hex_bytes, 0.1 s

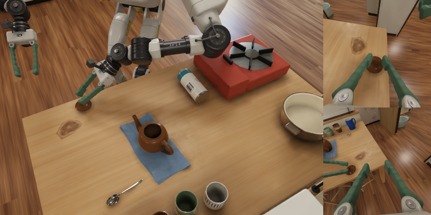R -528 687 739, 16 58 -80, -98 0 -19, 50. L -329 786 696, -72 60 -34, -43 0 90, 31. Camera 1559, 0 78 63, 100 0 0

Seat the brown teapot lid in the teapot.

8008008008008008009977D880082F800800800BF5
